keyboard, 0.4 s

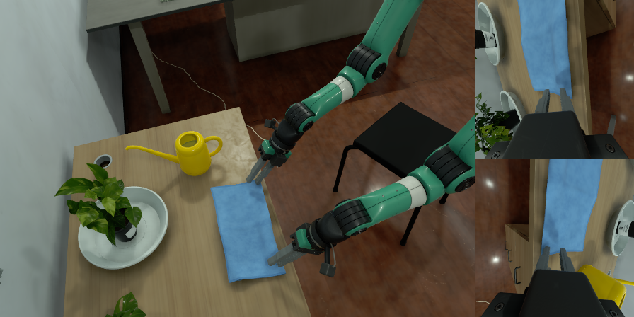R -44 902 618, -55 81 -21, -79 -58 -17, 20. L 7 888 357, -65 75 -7, 75 66 12, 20. Base. Camera 1681, -8 79 61, 99 10 0

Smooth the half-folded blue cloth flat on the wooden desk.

L> a8 f2 s6 i4 e9 j5
